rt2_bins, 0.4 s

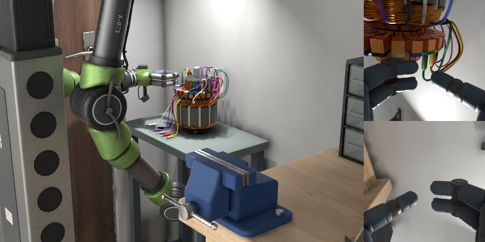R 391 -283 -1, 100 7 0, -7 100 1, 14, tips 0 -16 130, 12 15 131, -12 15 131. L 515 245 172, 78 -62 2, 62 78 -1, 14, tips 0 16 130, 12 -15 130, -12 -15 131. Base. Camera -619 -1353 672, 55 77 -32, 81 -59 -1

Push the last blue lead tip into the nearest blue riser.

0 128 128 128 128 128 128 226 128 128 128 128 128 128 128 128 128 125 131 129 128 128 126 226 128 128 128 128 128 128 128 128 128 128 128 128
